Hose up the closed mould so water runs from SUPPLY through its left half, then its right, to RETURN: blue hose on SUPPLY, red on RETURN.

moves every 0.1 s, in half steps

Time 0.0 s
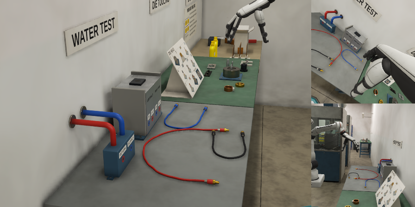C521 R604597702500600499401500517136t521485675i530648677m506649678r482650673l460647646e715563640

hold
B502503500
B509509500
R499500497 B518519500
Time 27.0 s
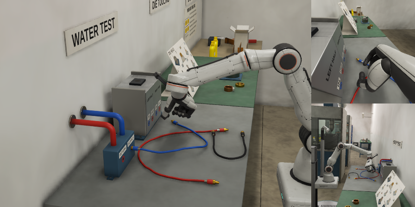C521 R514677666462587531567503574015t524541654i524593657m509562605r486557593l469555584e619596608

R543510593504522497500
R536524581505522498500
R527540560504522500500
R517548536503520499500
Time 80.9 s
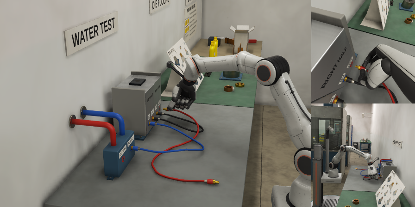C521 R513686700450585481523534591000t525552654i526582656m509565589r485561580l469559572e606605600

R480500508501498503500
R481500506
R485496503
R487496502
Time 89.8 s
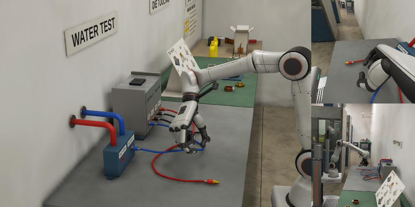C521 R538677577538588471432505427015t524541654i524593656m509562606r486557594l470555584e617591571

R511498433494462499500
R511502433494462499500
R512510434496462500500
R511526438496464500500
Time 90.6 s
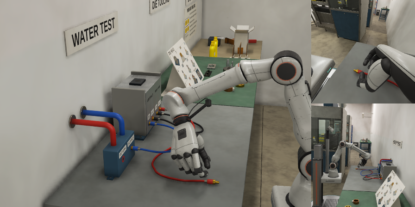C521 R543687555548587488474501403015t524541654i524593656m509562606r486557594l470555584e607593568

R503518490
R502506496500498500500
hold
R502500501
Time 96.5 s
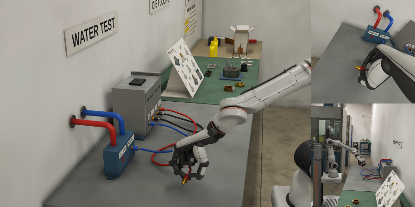C521 R523686544490597478419505559000t524551654i526581656m509564589r485560580l469559572e655589561

R463498530493538505500
R460498533493540505500
R459500535494538506500
R459498535495538509500
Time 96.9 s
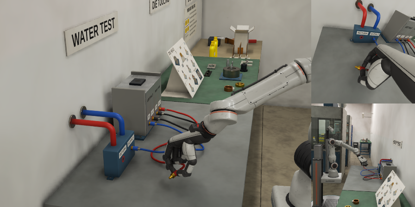C521 R514686551480595477439506579000t525551654i526581656m509564589r486561579l469559572e646587559

R458498537494540511500
R459498535494540511500
R459500535496538512500
R459500535496538512500
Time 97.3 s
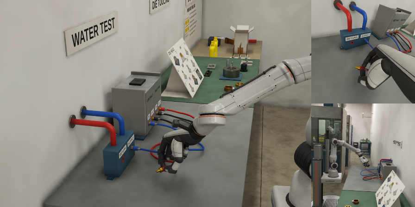C521 R504686558467592481463506593000t525551654i526581656m509564589r486561579l469559572e636587557

R459498535496538512500
R459498535499540511500
R457498534499540511500
R457498529500538509500
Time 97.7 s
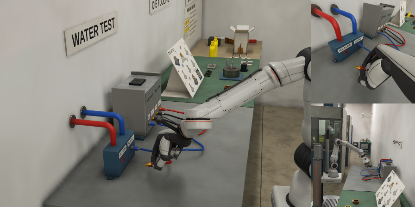C521 R494685566456589490491507599000t525551654i526582656m509564589r486561579l469559572e624588555

R457500529501538507500
R456502524499538506500
R453504520497538505500
R456506515498532504500
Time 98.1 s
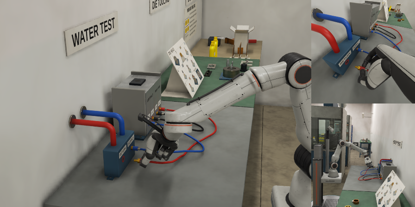C521 R484686572451587502519508598000t525551654i526582656m509564589r486561579l469559572e609592553

R462506512499520502500
R473502508501510503500
R487498507
R496498503500500500500
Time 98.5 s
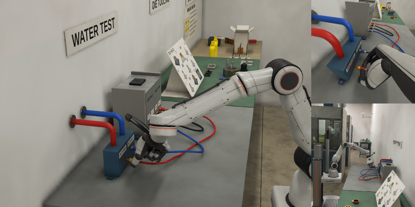C521 R477687574450586507529509595000t525551654i526582656m509564589r486561579l469559572e600596552

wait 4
R502496501
hold
hold
hold
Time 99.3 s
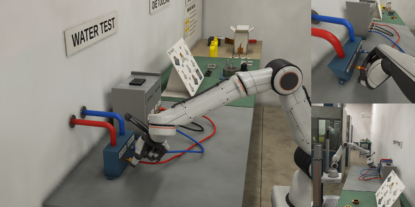C521 R477687574450587507529509595000t525551654i526582656m509564589r486561579l469559572e600596552

R495494502499502497500
R486492504497502494500
R486494506
R490498506499500497500
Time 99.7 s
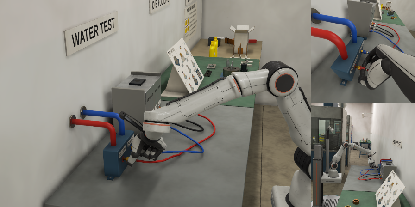C521 R474686575453588506530509595000t525551654i526582656m509564589r486561579l469559572e597598552

R494498503
R495498502
hold
Rt504516492i502487494
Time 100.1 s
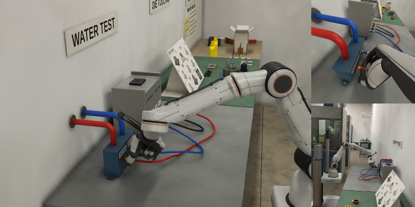C521 R473686575454588506530509595000t524551654i526582656m509564589r486561579l469559572e595599552

hold
hold
R494496503500502500500t505524486i504479488m500500501r500500501l501500501
R487496502501504498500t506532480i506471482
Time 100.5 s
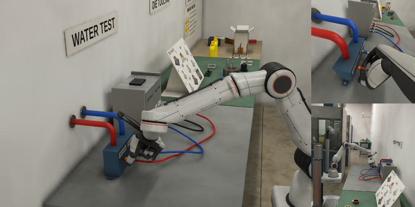C521 R473686575454588507531509595000t524552654i526582656m509564589r486561580l469559572e595599552

R484496505501504498500i506471481r500501500
R479494505t507533479i506470480
R481492506m500500499
R478494507t506532480i507468478
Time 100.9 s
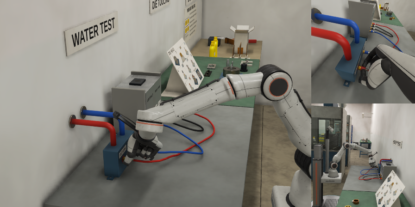C521 R471686575455589508533508594000t523553654i526582657m509564590r486561580l469559573e592601551

R477494508
R477494508
R481496506
R486494504
hold
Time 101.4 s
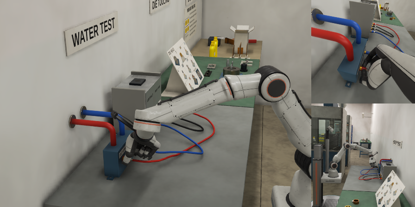C521 R469686576455589508533508594000t519553653i526582657m509564589r486562580l469559573e590602551

hold
R496496503
R507498499
R509498500
